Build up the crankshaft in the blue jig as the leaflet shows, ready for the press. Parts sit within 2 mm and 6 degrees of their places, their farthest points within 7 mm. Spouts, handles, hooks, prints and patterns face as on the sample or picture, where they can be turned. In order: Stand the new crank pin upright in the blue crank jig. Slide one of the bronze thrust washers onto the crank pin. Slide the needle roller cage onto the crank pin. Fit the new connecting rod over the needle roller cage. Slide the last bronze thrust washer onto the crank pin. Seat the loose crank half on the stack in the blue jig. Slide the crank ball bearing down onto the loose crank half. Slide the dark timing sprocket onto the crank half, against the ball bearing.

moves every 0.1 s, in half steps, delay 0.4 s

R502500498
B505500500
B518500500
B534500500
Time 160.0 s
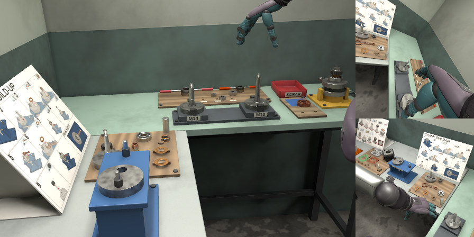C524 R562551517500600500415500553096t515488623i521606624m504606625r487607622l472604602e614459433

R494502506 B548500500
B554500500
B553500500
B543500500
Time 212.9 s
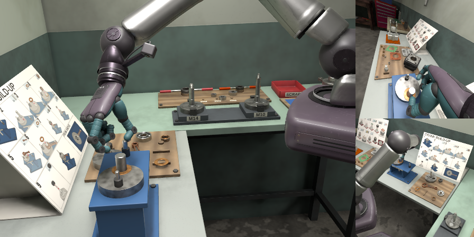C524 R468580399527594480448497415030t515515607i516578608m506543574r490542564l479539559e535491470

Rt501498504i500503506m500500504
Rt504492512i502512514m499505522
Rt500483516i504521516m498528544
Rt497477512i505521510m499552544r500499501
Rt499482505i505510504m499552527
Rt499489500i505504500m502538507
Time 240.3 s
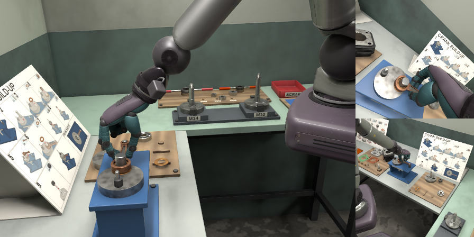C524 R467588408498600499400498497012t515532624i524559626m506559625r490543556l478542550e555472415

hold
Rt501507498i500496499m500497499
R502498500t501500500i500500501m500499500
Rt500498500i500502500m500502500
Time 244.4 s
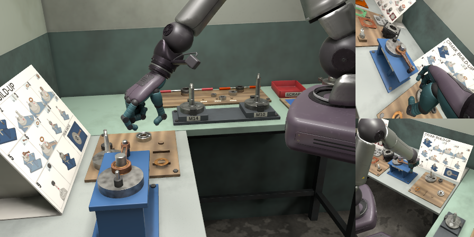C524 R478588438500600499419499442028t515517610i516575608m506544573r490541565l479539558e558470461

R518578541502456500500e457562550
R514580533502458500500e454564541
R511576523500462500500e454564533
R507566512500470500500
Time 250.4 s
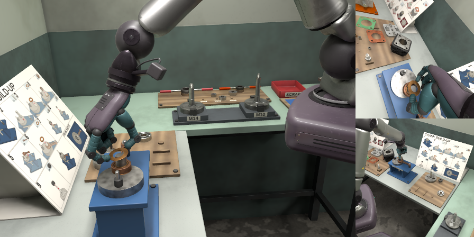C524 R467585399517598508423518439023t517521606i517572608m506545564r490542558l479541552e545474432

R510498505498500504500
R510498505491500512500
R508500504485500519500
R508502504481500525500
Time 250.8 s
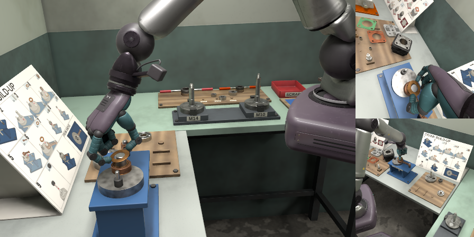C524 R467586399517598507423518439023t517521606i517572608m506545564r490542558l479541552e544475433

R508504504481500525500
R506504504487500517500
R502506502
R502508500t500502500r500501499
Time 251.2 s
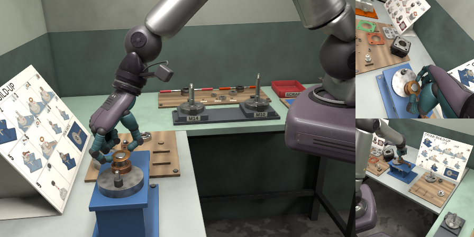C524 R468586399510599501422509438023t517521606i517573608m506545564r490542558l479541552e545474437

R502510498
R502510500
R502510500
R502508500
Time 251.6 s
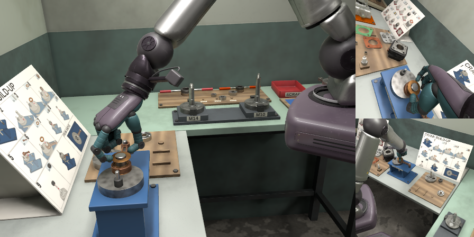C524 R468587399501600494422497438022t517522606i517573608m506545564r490542558l479541552e545475449

R502508500
hold
hold
hold
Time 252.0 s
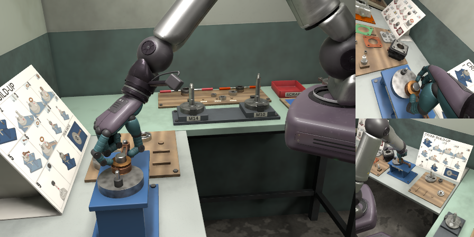C524 R467589399501600494422497438023t517521607i517572608m506545564r490543557l479541552e543476450

hold
Rt500501500i500498499
R504496500t500499500i500501500
Rt500497500i500503500
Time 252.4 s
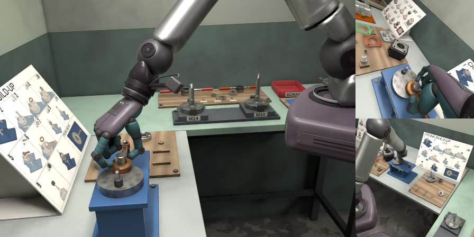C524 R467590399501600494422497438023t517521607i517572608m506545564r490543557l479541552e542477450

R504492500t499495500i499505500
R502476500i499506500m500499503r500499502l500500502
R502456500m500499506r500498504e527478480
R502442500m500499507r500500504l500498505e538472474
R504440500m500500506r500500504e538472474
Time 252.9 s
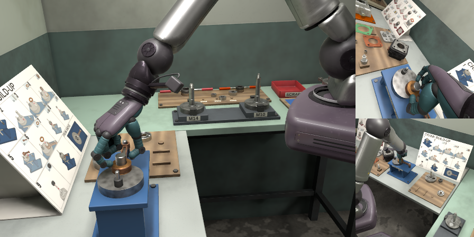C524 R467590399501600494422497438026t517519607i517574608m506545564r490543557l479541552e542477450

R502458500m500500504r500501503l500500503e525482481
R502476502m500500503r500500502l501500502e513490491
Rr500500502e502498496
hold
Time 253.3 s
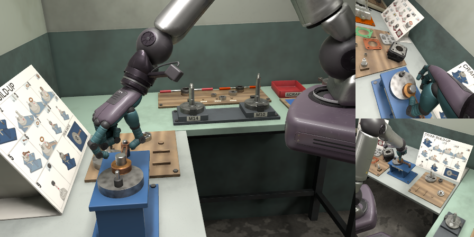C524 R467583399501600494422497438031t516516607i516579608m506544570r490541561l478540556e546474448

Rr500499501l500500501
Rr500499501
Rt501498504i500503505m500500504
Rt504491512i501511514m499505523
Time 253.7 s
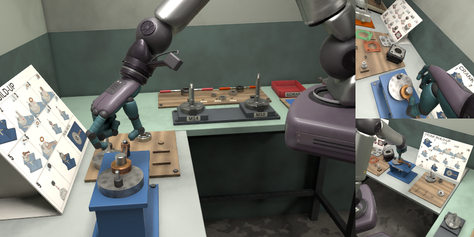C524 R467579399501600494422497438031t516516607i516579608m506544574r490542565l479539559e550471446

Rt500482516i502521516m499528544
Rt497477512i504522510m500552544
Rt499483504i506511503m501555526
Rt499490500i505505500m501537508
Ri504502500m501517500
hold
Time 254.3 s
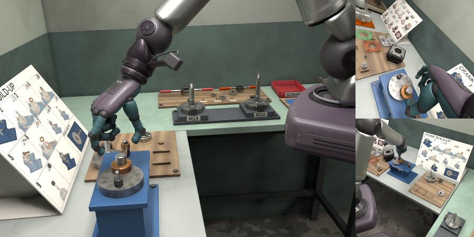C524 R467579399501600494422497438049t518507619i516592622m505549599r490541565l478539559e550471446

hold
R502492508
R497484518498496500500
R485482547496490498500
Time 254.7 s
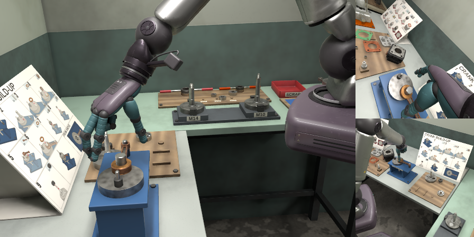C524 R467579399501600494422497438096t516488623i523605625m506604626r490541565l478539559e550471446

R476486575494482496500
R464498602494476492500
R461506616492472492500
R459514622493470490500
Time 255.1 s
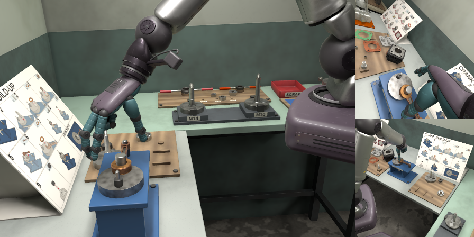C524 R467578400501600494422497437096t515488623i524606624m506606625r490541565l478539559e550471446

R459518626493470490500e444566563
R457522626495470490500
R457526624495470490500
R459530622495470490500
